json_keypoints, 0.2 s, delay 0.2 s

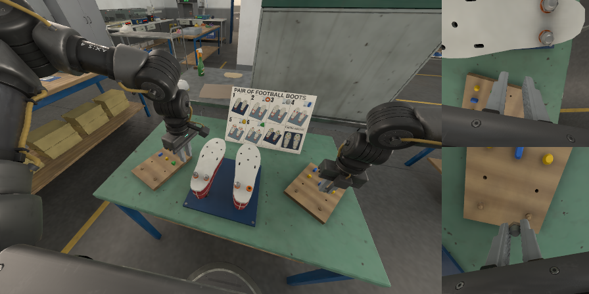R 456 -313 115, 0 0 -100, -23 -97 0, 15. L 460 196 195, 0 0 -100, -93 36 0, 21. Base. Camera 131 13 594, 70 12 -71, 16 -99 0
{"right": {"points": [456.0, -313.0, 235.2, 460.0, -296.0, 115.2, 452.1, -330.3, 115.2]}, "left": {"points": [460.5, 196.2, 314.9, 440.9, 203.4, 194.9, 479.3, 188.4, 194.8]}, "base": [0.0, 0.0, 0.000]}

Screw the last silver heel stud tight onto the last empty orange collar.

{"right": {"points": [443.1, -259.7, 264.9, 438.1, -250.2, 145.0, 448.2, -267.8, 144.9]}, "left": {"points": [501.2, 233.2, 291.6, 480.4, 231.4, 171.6, 521.5, 234.0, 171.5]}}
